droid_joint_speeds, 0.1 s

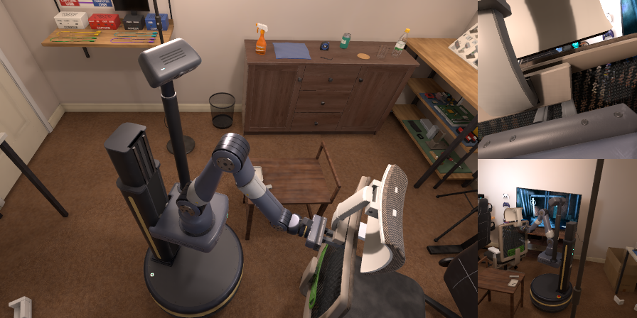R joints 3 30 109 6 -52 -4, 636 -51 956, 99 -14 5, -14 -99 0, 15. Torso joints 335. Base. Camera 369 -525 1783, -16 65 -74, 96 27 4

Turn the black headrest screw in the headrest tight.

[-0.01, -0.20, 0.42, 0.00, -0.21, 0.01, 0.86, 0.000, 0.000, 0.000, 0.00]
